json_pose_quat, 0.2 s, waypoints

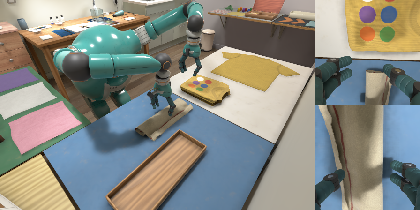R 519 -18 51, 2 1 -100, -100 -1 -2, 73, tips 0 -46 146, 12 45 147, -12 45 147. L 485 217 146, 0 0 -100, 100 1 0, 50, tips 0 34 146, 12 -33 146, -12 -33 147. Base. Camera 942 -475 576, -55 55 -63, 71 70 -1
{"right": {"position": [0.519, -0.018, 0.051], "rotation": [0.011, -0.711, 0.703, -0.005], "gripper": 0.073, "thumb": [0.000, -0.046, 0.146], "index": [0.012, 0.045, 0.147], "middle": [-0.012, 0.045, 0.147]}, "left": {"position": [0.485, 0.217, 0.146], "rotation": [0.000, -0.704, -0.710, 0.002], "gripper": 0.050, "thumb": [0.000, 0.034, 0.146], "index": [0.012, -0.033, 0.146], "middle": [-0.012, -0.033, 0.147]}, "base": [0.000, 0.000, 0.000]}

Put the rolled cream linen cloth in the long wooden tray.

{"right": {"position": [0.518, -0.015, 0.020], "rotation": [0.014, -0.716, 0.698, -0.012], "gripper": 0.074}, "left": {"position": [0.486, 0.216, 0.146], "rotation": [0.003, -0.705, -0.710, 0.004], "gripper": 0.051, "thumb": [0.000, 0.035, 0.145], "index": [0.012, -0.034, 0.147], "middle": [-0.012, -0.034, 0.147]}, "base": [0.001, 0.000, 0.000]}
